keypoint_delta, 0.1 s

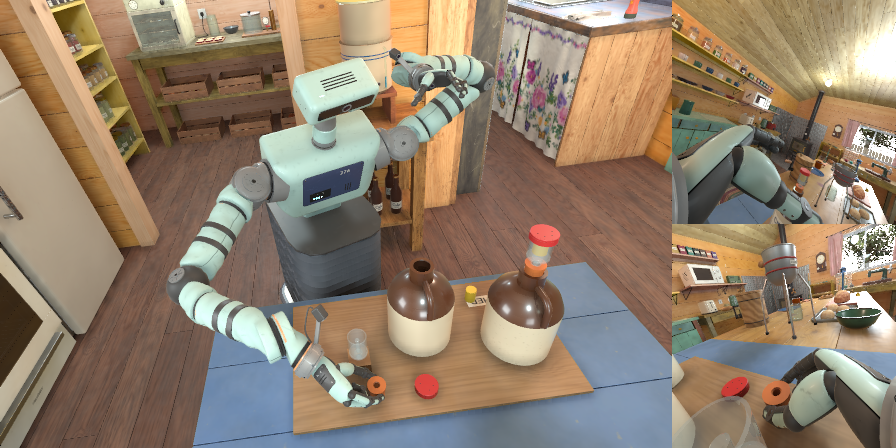R 5 655 370, 80 56 21, 25 0 -97, 16, tips 13 19 104, 13 58 105, 5 37 59. L 189 298 820, -28 25 -93, -89 29 35, 81, tips 13 10 103, 18 -89 104, 3 -89 105. Camera 693, -6 60 80, 99 10 0

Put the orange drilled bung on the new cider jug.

R503478498503500488496500516t501512498i502488498m500500498 L500500500
